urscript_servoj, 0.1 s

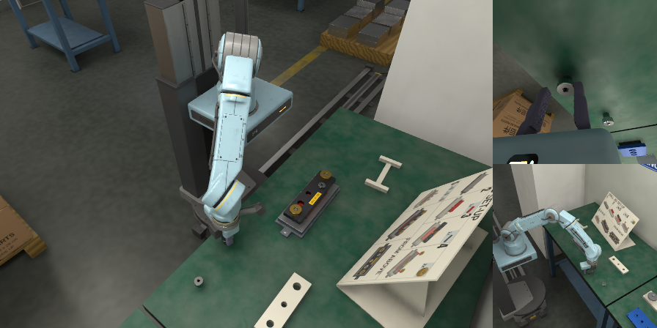R joints 45 52 -12 81 -3 57 29, 433 -477 851, -1 0 -100, 97 -26 -1, 39. Torso joints 501. Base. Camera 787 -809 1630, -45 53 -72, 78 63 -2
servoj([0.7807, 0.9117, -0.2157, 1.4138, -0.0451, 0.9864, 0.5125])
rq_move(118)
set_torso([0.501])
set_base([0.000, 0.000, 0.0000])

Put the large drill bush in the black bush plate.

servoj([0.7827, 0.9111, -0.2128, 1.4185, -0.0456, 0.9807, 0.5060])
